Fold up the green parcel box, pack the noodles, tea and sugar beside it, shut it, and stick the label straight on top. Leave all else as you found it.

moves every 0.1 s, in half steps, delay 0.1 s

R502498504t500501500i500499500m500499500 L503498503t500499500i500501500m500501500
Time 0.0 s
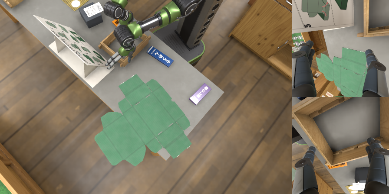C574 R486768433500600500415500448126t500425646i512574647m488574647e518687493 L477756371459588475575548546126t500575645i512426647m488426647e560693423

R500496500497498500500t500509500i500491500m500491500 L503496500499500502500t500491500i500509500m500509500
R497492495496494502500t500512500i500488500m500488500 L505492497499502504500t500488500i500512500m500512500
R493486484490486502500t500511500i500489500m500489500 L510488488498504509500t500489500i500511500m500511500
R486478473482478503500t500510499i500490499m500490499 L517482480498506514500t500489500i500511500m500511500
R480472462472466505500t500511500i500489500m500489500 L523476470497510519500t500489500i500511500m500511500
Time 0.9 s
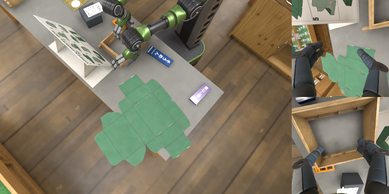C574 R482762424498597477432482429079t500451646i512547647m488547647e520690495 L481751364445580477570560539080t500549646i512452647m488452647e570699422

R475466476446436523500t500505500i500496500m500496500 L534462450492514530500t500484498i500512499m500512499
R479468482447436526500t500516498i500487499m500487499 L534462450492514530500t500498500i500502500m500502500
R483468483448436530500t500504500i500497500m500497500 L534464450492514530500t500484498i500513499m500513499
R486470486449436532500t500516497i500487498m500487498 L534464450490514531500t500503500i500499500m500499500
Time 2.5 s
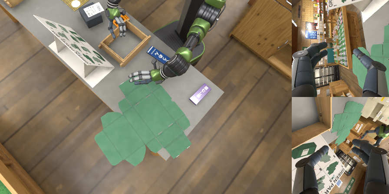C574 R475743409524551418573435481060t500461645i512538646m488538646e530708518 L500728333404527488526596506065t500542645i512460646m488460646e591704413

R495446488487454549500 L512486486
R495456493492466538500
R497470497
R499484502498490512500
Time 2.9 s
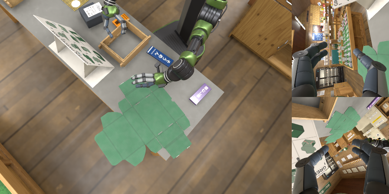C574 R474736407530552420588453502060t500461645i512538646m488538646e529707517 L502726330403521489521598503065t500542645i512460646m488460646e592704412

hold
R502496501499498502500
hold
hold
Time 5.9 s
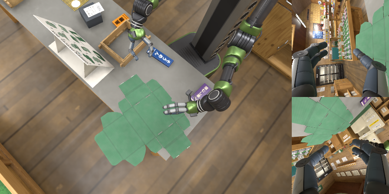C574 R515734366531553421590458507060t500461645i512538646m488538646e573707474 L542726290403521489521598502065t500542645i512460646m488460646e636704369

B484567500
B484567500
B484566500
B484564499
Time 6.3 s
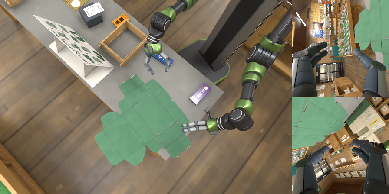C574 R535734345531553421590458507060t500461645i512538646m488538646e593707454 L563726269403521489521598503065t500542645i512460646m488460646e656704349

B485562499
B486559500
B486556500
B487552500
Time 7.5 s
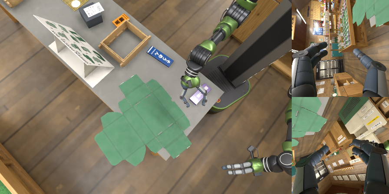C574 R575734306531553421590458507060t500461645i512538646m488538646e630707416 L602726229403521489521598503065t500542645i512460646m488460646e693704312

B500505496
B501509490
B501517482
B502525475
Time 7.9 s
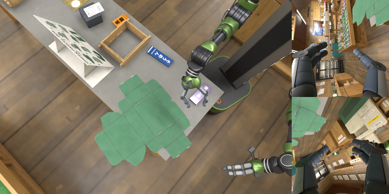C574 R574734307530553420590458506060t500461645i512538646m488538646e631707416 L601726230403521491521598502065t500542645i512460646m488460646e693704310

L507500495 B502533467
B503540460
B504546454
B505551449
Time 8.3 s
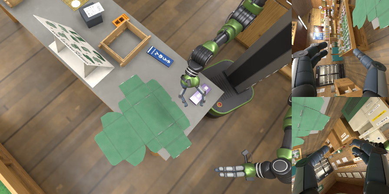C574 R571734307522553418591458497060t500461645i512538646m488538646e638707411 L591726228402521499521598500065t500542645i512460646m488460646e689704300

B505554445
B506558441
B507561437
B507564435
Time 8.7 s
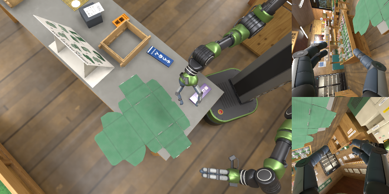C574 R565734309507553415589458481060t500461645i512538646m488538646e650707397 L570726228404521517521598496065t500542645i512460646m488460646e678704278

B507565434
B507565434
B507564435
B507562437
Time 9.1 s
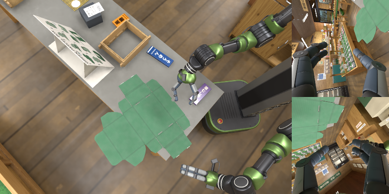C574 R558734312491553416583458464060t500461645i512538646m488538646e659707383 L547726232409521535520598493065t500542645i512460646m488460646e664704261

B507560439
B506556442
B505552447
B504547452
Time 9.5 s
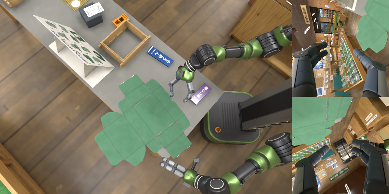C574 R553734316478553418577458452060t500461645i512538646m488538646e663707373 L530726238415521549518598490065t500542645i512460646m488460646e652704251

B504541458
B503535464
B502528472
B501520479
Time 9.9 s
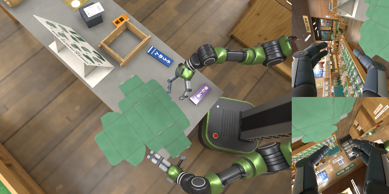C574 R550734319468553422570458443060t500461645i512538646m488538646e666707362 L517726245422521559517598488065t500542645i512460646m488460646e640704243

B501512487
R505498504
hold
hold
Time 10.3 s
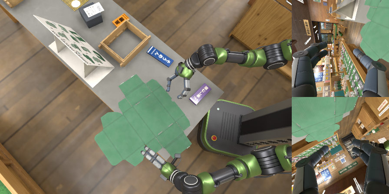C574 R549734321465553423568458440060t500461645i512538646m488538646e667707358 L513726248425521562516598487065t500542645i512460646m488460646e635704240

hold
hold
hold
R503502500 L503502500
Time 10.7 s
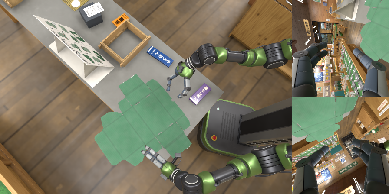C574 R549734321465553423568458440060t500461645i512538646m488538646e667707358 L513726248425521562516598487065t500542645i512460646m488460646e635704240

R503510503e497510500 L503508503e497510500
R505522504e497524500 L505522504e497524500
R503538503e497540500 L505536504e497540500
R503552503e497550500 L503552503e497550500
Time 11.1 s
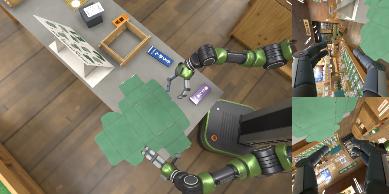C574 R549735321465553423568458440060t500461645i512538646m488538646e667708358 L513727248425521562516598487065t500542645i512460646m488460646e635705240

R502566501e497556500 L502566501e497554500
R502566501e497556500 L502566501e497556500
R502564501e497556500 L502562501e497556500
R503558503e497556500 L503556503e497556500
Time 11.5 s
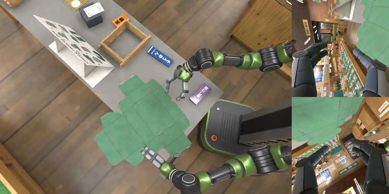C574 R549744321465553423568458440060t500461645i512538646m488538646e667716358 L513737248425521562516598487065t500542645i512460646m488460646e635713240

R503556503e497556500 L504556501e497556500
R504554501e497556500 L504554501e496556499
R503554500e497556500 L503554500e496556499
R503554500e497556500 L502554501e496556499
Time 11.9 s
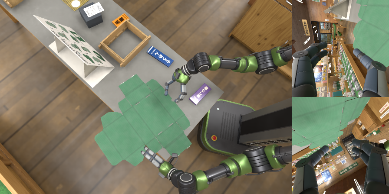C574 R549755321465553423568458440060t500461645i512538646m488538646e667728358 L513747248425521562516598487065t500542645i512460646m488460646e635724240

R502556501e497556500 L502554501e496556499
R502556501e497556500 L503556503e497556500
R502556501e497556500 L503554503e497556500
R502556501e497556500 L503556503e497556500
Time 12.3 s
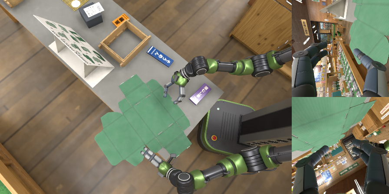C574 R549764321465553423568458440060t500461645i512538646m488538646e667736358 L513756248425521562516598487065t500542645i512460646m488460646e635733240

R502554501e497556500 L502554501e497556500
R503554503e497556500 L502554501e496556499
R503548503e497556500 L502548501e496556499
R503536503e497550500 L503536500e496550499
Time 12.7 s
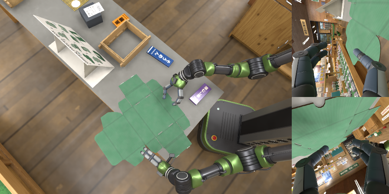C574 R549772321465553423568458440060t500461645i512538646m488538646e667745358 L513765248425521562516598487065t500542645i512460646m488460646e635742240

R503522500 L504520501
hold
hold
hold
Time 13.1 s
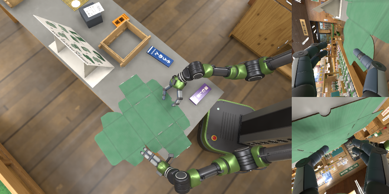C574 R549776321465553423568458440060t500461645i512538646m488538646e667749358 L513768248425521562516598487065t500542645i512460646m488460646e635746240

L502500501
hold
hold
R508506494500498500500 L511506491
R513514485 L520512480500498500500
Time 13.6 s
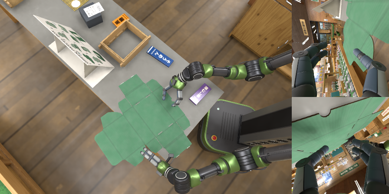C574 R549776321465553423568458440060t500461645i512538646m488538646e667749358 L513769248425521562516598487065t500542645i512460646m488460646e635746240

R516522475500496500500 L527520471500496500500
R518524473500496500500 L530522468
R513518479 L522518474499496502500
hold
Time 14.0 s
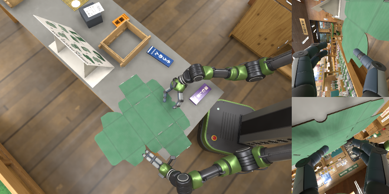C574 R551780317466553422569458441060t500461645i512538646m488538646e668750357 L517771244424521561517598487065t500542645i512460646m488460646e639748239

L507504495
hold
hold
hold
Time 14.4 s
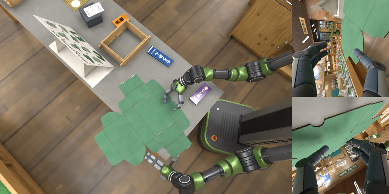C574 R551781316466553422569458441060t500461645i512538646m488538646e668750357 L517773243423521560516598487065t500542645i512460646m488460646e639749239

R502504501 L502506501
R502512501 L502518501
R502524501 L497536503
R502532501 L495552503
R502534501 L493558505
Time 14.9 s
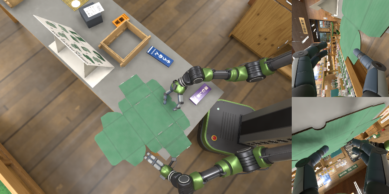C574 R551783316467553422569458441060t500461645i512538646m488538646e668750357 L517776243423521560516598487065t500542645i512460646m488460646e639749239

R503528500 L490558505t500502500i500497500m500497500
R503518500 L482544509
R506516500 L473528514502500501500t500504500i500496500m500496500
R506516500t500497501 L463510521505500504500
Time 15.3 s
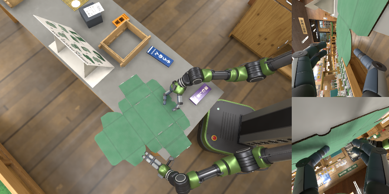C574 R551785316465553422570459441057t500464645i512538646m488538646e668750357 L515785244423521561516598487070t500544645i512457647m488457647e636747239

Rt500496501 L463498531508500509500
Rt500495501 L475488542516500519500
Rt500494501 L490478549522500529500t500503500i500496500m500496500
Rt500493501 L503468549528502535500
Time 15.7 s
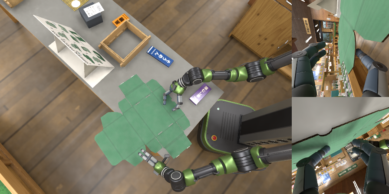C574 R551786317465553423570459441056t500465645i512538646m488538646e669750357 L510784249422510562508599494075t500547645i512455647m488455647e633745240

Rt500492501 L509456545529506537500t500503500i500496500m500496500
Rt500491502 L509438536522514527500t500502500
Rt500491502 L508422531510524513500t500503500i500497500m500497500
Rt500490502 L506400526497534500500t500503500
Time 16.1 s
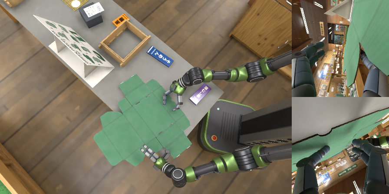C574 R551785317465553423570460441056t500464645i512538646m488538646e669750357 L511777255425491565493600506082t500551645i512451647m488451647e635747241

Rt500489501 L508386525488538490500i500498500m500498500
L518378526488534487500
Rt500488501 L529374530489524488500
L543374536t500498501
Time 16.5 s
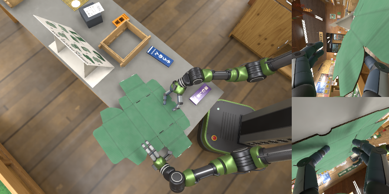C574 R551785317465553423570460441057t500464646i512538646m488538646e669751357 L513761259437497578498600502088t500555645i512450647m488450647e631744239

Rt500487500 L552376541t500497501
Rt500486500 L560384546
L563394549t500496500
Rt500485501 L560412546t500496500
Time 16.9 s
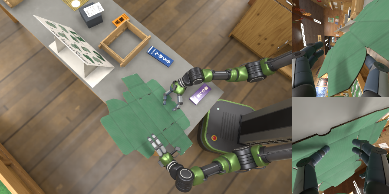C574 R551785317465553423570460441057t500463645i512538646m488538646e669751357 L520742265440501580500600499088t500554646i512449647m488449647e634746241

L551436538t500496500
Rt500485501 L521474515
L490514494t500497500
Rt500484500 L455558470t500497500
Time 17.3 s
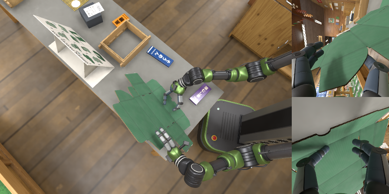C574 R551785316465553422570459441058t500463645i512538646m488538646e669751357 L527733270440500580500600500086t500552646i512449647m488449647e638748244

R503516500 L435592453
R503506500t500484500 L429618447
R501494498 L434630451497500503500
R491478495t500483500 L450636463491500511500
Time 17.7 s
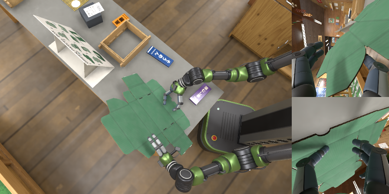C574 R551785316466553422570459441060t500461645i512538646m488538646e669751357 L516749262441499581500600500084t500550645i512449647m488449647e632744240

R477464491 L467636474482498521500t500500501
R459466483t500490500 L485628487474498533500t500501500
R447478476t500503500 L500614497468498541500t500501500
R451504477t500512500 L507588501470498538500
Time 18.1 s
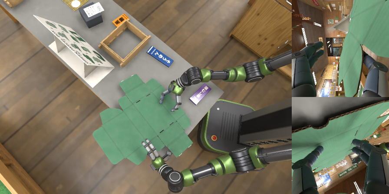C574 R546781314466553422569458441073t500447646i512538646m488538646e663748356 L512769259441499581485598490085t500552646i512449647m488449647e631744239

R463526482t500513500 L509560502475498529500
R479538490 L506532502
R490540497 L506516502
R498532499t500502500
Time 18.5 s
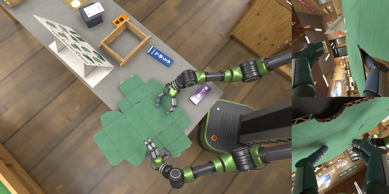C574 R541785312466553422569458441059t500462645i512538646m488538646e658744355 L513777260440500580473594480086t500553645i512449647m488449647e633745241

R504528498 Lt500499500
R505526497 Lt500498500
Rt500495501 Lt500497500
Rt500493501
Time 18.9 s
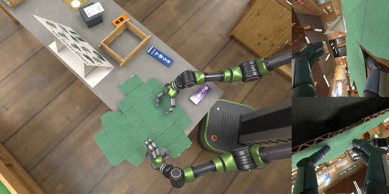C574 R540786312465553423570460441055t500466645i512538646m488538646e658744355 L513777260440501580473594479088t500555645i512449647m488449647e633745241

Rt500492501 Lt500496501
Rt500491501 Lt500495501
Rt500489501
Rt500488502 L502498501499500504500t500497500i500501500m500501500
Rt500488502 L506496505494500510500t500493500i500505500m500505500
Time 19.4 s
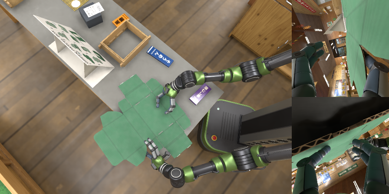C574 R540786312464553423570460441055t500466644i512538646m488538646e658744355 L513777260440501580473594479087t500554646i512449647m488449647e633745241

Rt500487502 L515494510485500521500t500486500i500511500m500511500
Rt500486502 L528488519476506535500t500475498i500518499m500518499
Rt500485502 L542484525470516545500t500473498i500518499m500518499
Rt500484502 L553478530465532547500t500502500i500495500m500495500
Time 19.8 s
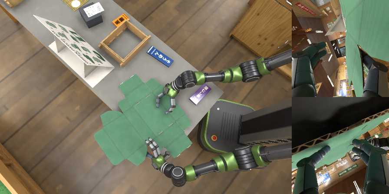C574 R540786312464553423570460440055t500465645i512538646m488538646e658744355 L514776261441500580465590474069t500545646i512459646m488459646e636747242

Rt500483501 L559478532461542546500t500511501
Rt500483501 L561484536448544545500t500514500
Rt500482501 L562494542436538548500t500503500i500497500m500497500
L560502546425532554500
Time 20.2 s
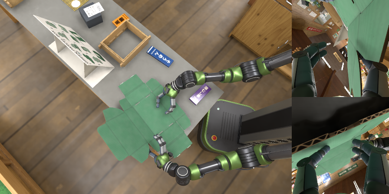C574 R540786312464553423570460440056t500464645i512538646m488538646e658744355 L523773265455505589439572466079t500552645i512456647m488456647e641750243

Rt500481501 L559508548421526556500t500492500
Rt500480500 L559510548426520556500t500490500
L561512549435514552500t500489500
Rt500479500 L564518552446504551500t500488500
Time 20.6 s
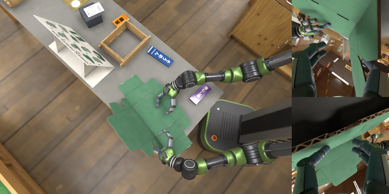C574 R540785312464553423570460440057t500464645i512538646m488538646e658744355 L532774272464529588418535455080t500553645i512456647m488456647e651754247

Rt500479500 L563526556454492550500t500488500
Rt500478500 L560532553464486548500t500489500
L552534547473486540500t500490501
Rt500478500 L536524528486498520500
